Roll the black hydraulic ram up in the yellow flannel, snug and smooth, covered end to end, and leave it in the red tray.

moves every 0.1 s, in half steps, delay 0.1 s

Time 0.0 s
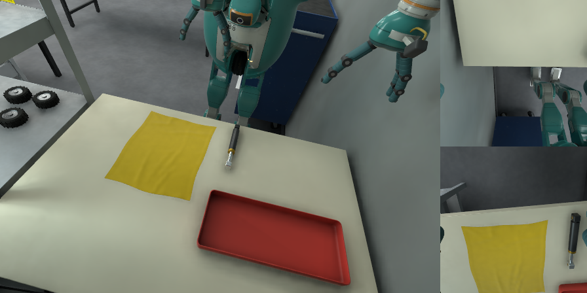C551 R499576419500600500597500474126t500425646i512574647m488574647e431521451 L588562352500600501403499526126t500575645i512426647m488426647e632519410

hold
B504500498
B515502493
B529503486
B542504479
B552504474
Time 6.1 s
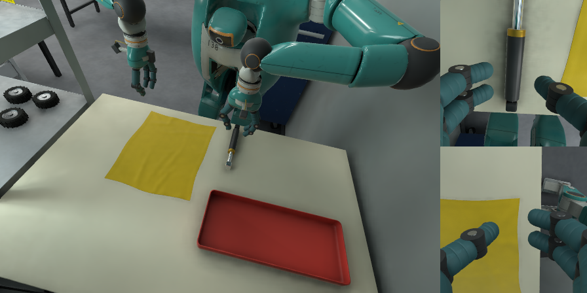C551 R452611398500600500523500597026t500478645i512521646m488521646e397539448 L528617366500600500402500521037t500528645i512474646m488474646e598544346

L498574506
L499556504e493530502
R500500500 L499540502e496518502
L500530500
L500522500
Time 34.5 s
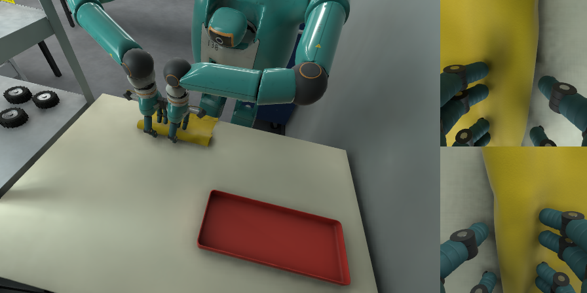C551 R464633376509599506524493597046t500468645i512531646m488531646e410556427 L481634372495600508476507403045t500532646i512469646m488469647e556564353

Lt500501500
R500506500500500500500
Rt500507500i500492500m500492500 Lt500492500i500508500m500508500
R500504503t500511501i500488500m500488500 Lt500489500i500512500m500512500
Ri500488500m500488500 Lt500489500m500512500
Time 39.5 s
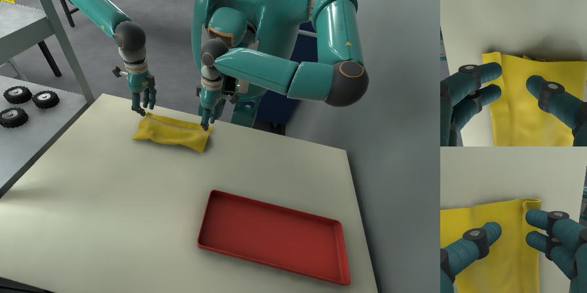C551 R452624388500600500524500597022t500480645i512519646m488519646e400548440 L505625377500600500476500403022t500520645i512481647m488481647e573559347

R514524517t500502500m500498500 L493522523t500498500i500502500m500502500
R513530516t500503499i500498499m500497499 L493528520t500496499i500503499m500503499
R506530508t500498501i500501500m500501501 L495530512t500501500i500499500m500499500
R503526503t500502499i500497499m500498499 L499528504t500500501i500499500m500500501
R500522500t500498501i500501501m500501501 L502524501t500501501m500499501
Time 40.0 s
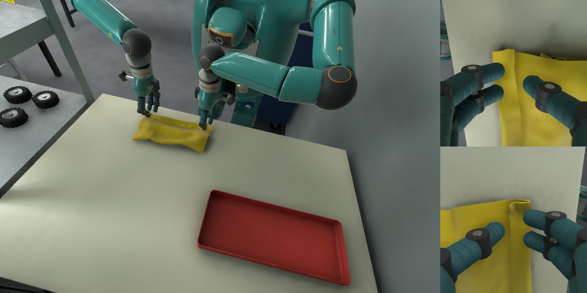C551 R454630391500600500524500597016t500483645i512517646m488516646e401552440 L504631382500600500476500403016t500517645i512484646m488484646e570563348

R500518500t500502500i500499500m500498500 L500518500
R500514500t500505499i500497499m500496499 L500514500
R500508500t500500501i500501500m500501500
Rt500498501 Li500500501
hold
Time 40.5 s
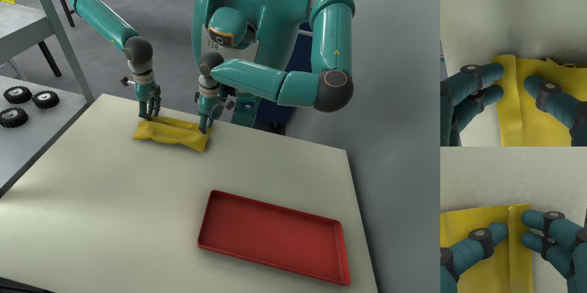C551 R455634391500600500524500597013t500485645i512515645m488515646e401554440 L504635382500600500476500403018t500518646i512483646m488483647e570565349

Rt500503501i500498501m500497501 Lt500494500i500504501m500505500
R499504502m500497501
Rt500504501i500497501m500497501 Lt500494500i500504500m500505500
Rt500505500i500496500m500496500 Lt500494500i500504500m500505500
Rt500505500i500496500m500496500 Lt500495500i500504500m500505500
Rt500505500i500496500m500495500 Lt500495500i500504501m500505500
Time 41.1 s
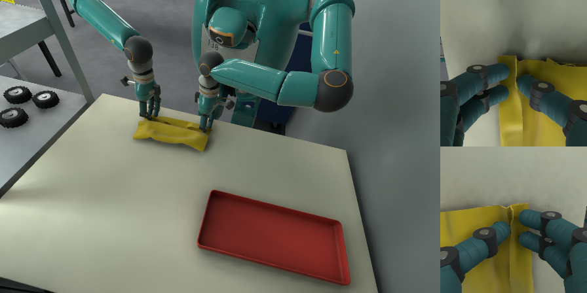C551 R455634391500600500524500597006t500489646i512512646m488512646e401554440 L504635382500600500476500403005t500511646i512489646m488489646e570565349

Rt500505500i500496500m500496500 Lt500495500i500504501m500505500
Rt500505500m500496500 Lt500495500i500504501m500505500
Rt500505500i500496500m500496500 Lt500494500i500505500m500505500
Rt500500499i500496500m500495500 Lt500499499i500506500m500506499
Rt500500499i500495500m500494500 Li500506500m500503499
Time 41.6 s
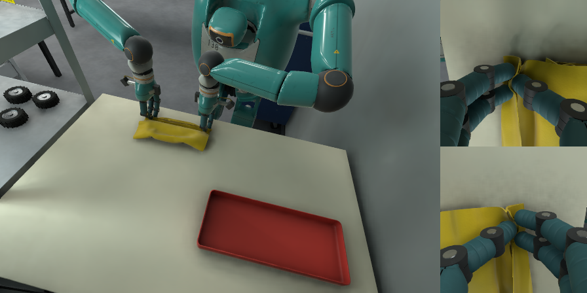C551 R455634391500600499524501597000t500494646i512509647m488508647e401554440 L504634382500600500476500403000t500507647i512493647m488493648e570565349

Rt500500499i500494500m500494499 Lt500493497i500504498m500505498
Rm500499500 Lt500487495i500506496m500508496
Ri500494499 Lt500482493i500509495m500511495
Rt500506497i500496498m500495498 Lt500483492m500512494
Rt500511495i500493496m500491496 Li500511495
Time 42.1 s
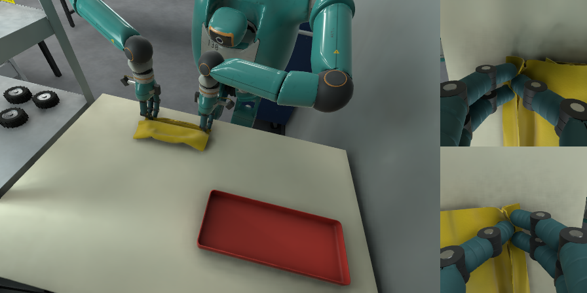C551 R455634391500600500524500597000t500491646i512505647m488505647e401554440 L504635382500600500476500403000t500506646i512494647m488495647e570565349

Rt500515493i500490495m500488495
hold
R497500500m500489495 L501502498
R497490497 L501492496
R497478492 L499480492
R496470489 L499470489m500511495
R498466487 L498466487
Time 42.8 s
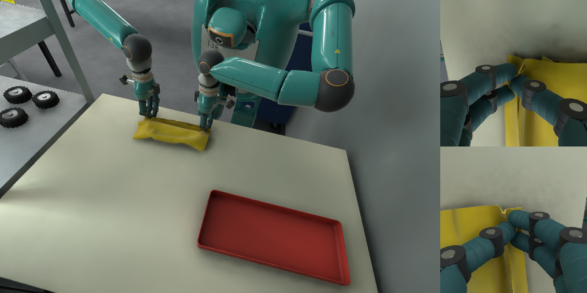C551 R454632391500600500524500597000t500494645i512504646m488504647e401552440 L504632381500600500476500403000t500506646i512494647m488495647e570564349

R496466486 L496464486
R496474489e501478493 L498472487
R498488493 L500488494
hold
hold
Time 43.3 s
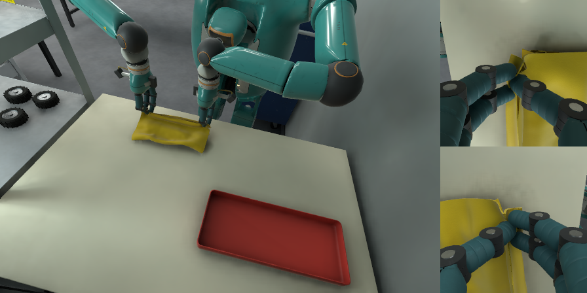C551 R454624388500600500524500597000t500494645i512504646m488504647e401547439 L503625378500600500476500403000t500506646i512494647m488495647e570559347

hold
hold
R499502502
R499504502
hold
hold
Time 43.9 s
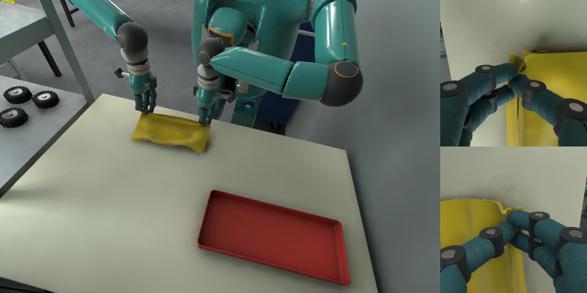C551 R453625388500600500524500597000t500494645i512504646m488504647e401548439 L503625378500600500476500403000t500506646i512494647m488495647e570559347

hold
R494486476 L495486478
R488472453 L489470454
R486470443 L486470443
R486476443 L486478443
R484486442 L485486440
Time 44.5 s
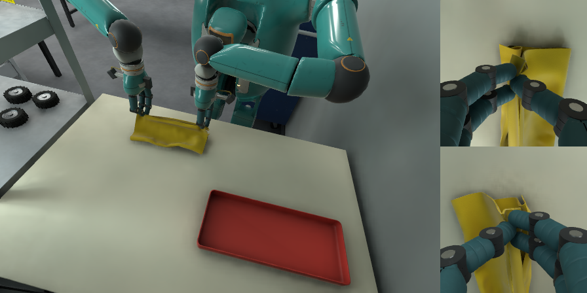C551 R451620379500600500524500597000t500494645i512503646m488504647e403546435 L501620370500600500476500403000t500506646i512494647m488495647e571555346

R482496438 L485496437
R484502436 L484502436
R485504440 L485502440498500499500
R489502464 L491502464
hold
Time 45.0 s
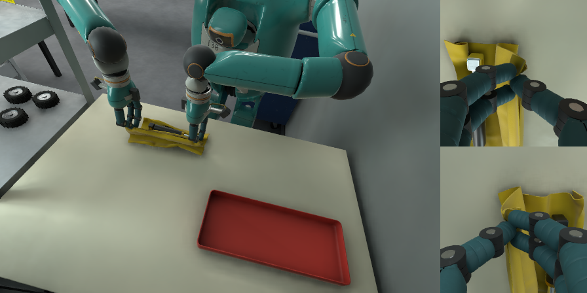C551 R447619363500600500524500597000t500494645i512503646m488504647e409547426 L497619353500600500476500403000t500506646i512494647m488495647e570553346

hold
hold
R500502500
hold
L500500500
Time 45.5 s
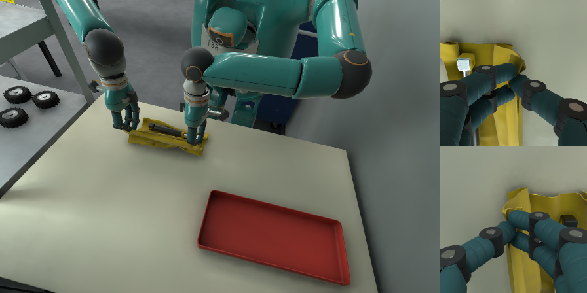C551 R447619361500600500524500597000t500494645i512503646m488504647e409547425 L497619352500600500476500403000t500506646i512494647m488495647e570553346

hold
R496500502 L499500502 B500501500
R493500505 L493500505 B501503500
R489500509 L489500509 B502506500
R485500511 L487500512 B503509500
R484500515 L485502514 B503512500
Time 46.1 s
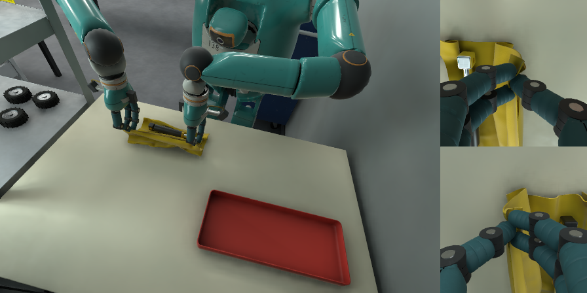C551 R446619361500600500524500597000t500494645i512503646m488504647e409547426 L496619352500600500476500403000t500506646i512494647m488495647e569553345

R483500517 L483502517 B504513500
R480500517 L482500518 B504513500
R479500516 L481500516 B504512500
R481502516 L483500514 B503511500
R487500512 L487500512 B502509500
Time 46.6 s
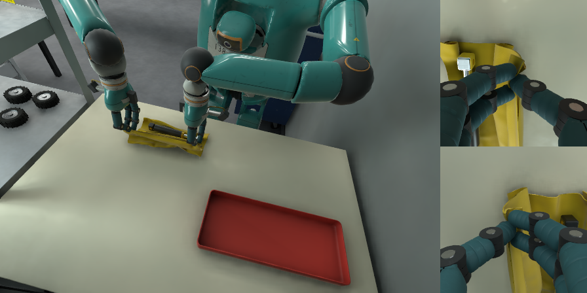C551 R447619361500600500524500597000t500494645i512503646m488504647e411546426 L496619352500600500476500403000t500506646i512494647m488495647e569554342

R492500509 L492500509 B502506500
R495500506 L496500505
hold
hold
L500498500
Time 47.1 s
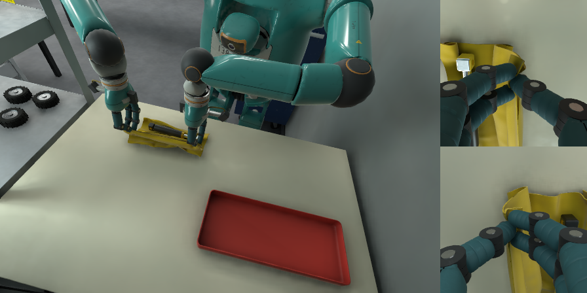C551 R447619361500600500524500597000t500494645i512503646m488504647e412546426 L496619352500600500476500403000t500506646i512494647m488495647e569554341

hold
hold
hold
R495506472503500500500 L495508472503500500500
R491514445507500498500 L491518445507500498500
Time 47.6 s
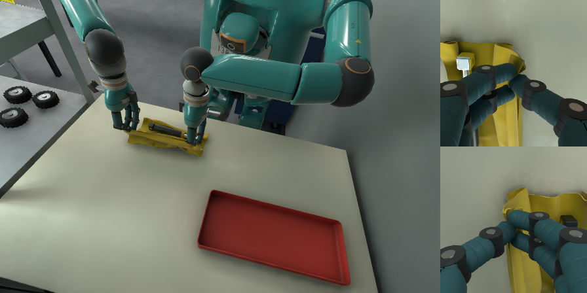C551 R446619361500600500524500597000t500494645i512503646m488504647e413546425 L496619351500600500476500403000t500506646i512494647m488495647e569554341

R492520435510500498500 L489522433510500498500
R489522438508500499500 L488520434507500498500
R489522446507500498500 L488520443507500498500
R489522454507500498500 L489522451508500499500
R490522460507500498500 L490524457508500499500
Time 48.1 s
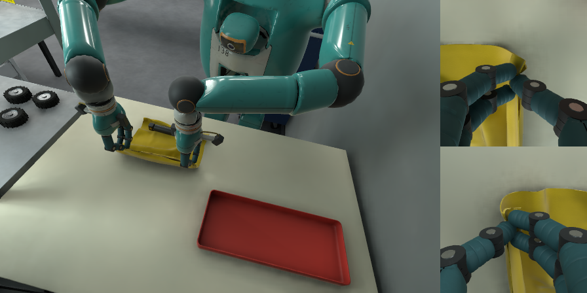C551 R444624346502600508524492597000t500494645i512503646m488504647e423551412 L494624336502600507476507403000t500505646i512494647m488495647e565556342

R490524462508500499500 L490524460508500497500
R490524462508500499500 L490524462508500497500
R490524465508500499500 L490524465507500498500
R496514480 L494514479506500500500
R498504493 L498504493
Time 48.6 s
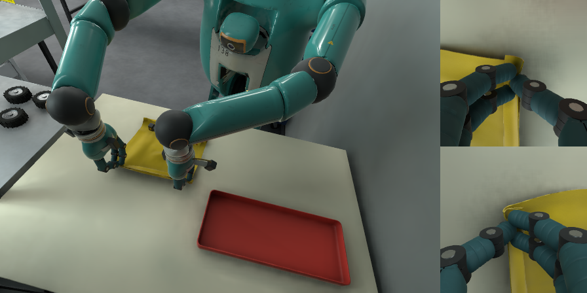C551 R442630336504598517523483596000t500494645i512503646m488504647e440556399 L491631325504599516477517404000t500505646i512494647m488495647e554559348

L500500500
hold
hold
hold
hold
hold
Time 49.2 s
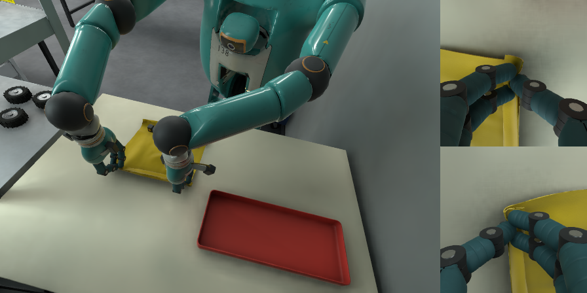C551 R442631335504599517523483596000t500494645i512503646m488504647e442556398 L491632324504598517477517404000t500505646i512494647m488495647e553559349

R499506502493500502500 L500506500492500501500
R500512503486500504500t500512494i500492496 L502512501486500504500
R500510503490500502500t500507496i500497498m500495497 L500510503489500504500t500491495i500506497m500506497
Rt500497499i500505500m500504499 Lt500502498i500497499m500497499
Rt500491500i500511501m500510500 Lt500510499i500492500m500491500
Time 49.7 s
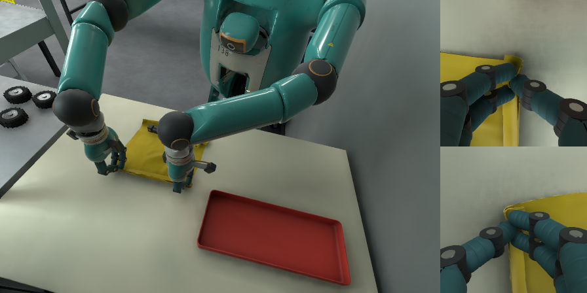C551 R442633335502599510524490597000t500494645i512504646m488504647e437557402 L491633324502600509476510403000t500506646i512494647m488495647e556560347

Rt500489501i500511501m500511500 Lt500511500i500491500m500490500
Rm500509501 Lt500510500i500492500m500491500
Rt500497500 Lt500504500i500496500m500496500
Ri500501500m500501500 Lm500499500
R502498501 L500498500t500499500
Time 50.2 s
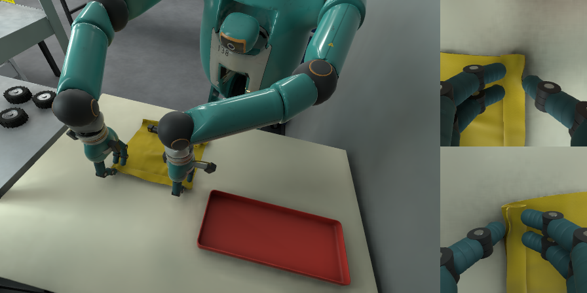C551 R442633335502599510524489597014t500484645i512515647m488515647e437557402 L491633324502600510476510403015t500517645i512485646m488485646e556560347

R502484501497500500500 L500484503497500500500
R503470503493500502500 L498470506494500500500
R513470506490500502500e467474520 L491470511493500502500
R525478508492500501500 L482478518492500503500
R533484507492500501500 L473484522490500502500
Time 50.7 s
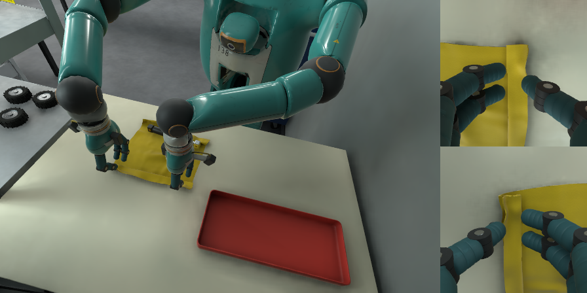C551 R444627336501600505523495597014t500484645i512515647m488515647e432553405 L489628326501600505476505403014t500516645i512485646m488485646e558557345

R536486507490500502500 L472486523490500502500
R523492504 L481492516
hold
hold
hold
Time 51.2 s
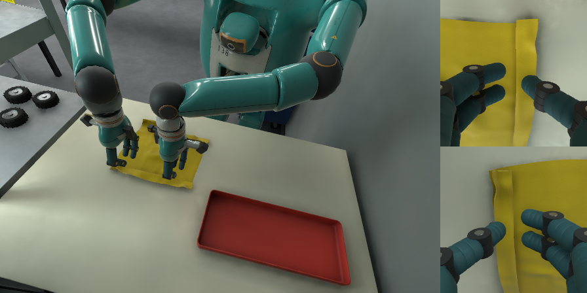C551 R450625337500600500524500597014t500484645i512515647m488515647e428551407 L485626330500600500476500403014t500516645i512485646m488485646e556555346

R500520503 L500518497
R500540503 L498536496
R500542503 L498540499
R498528499500500500500 L500530497
R500520500503500500500 L500522497503500500500
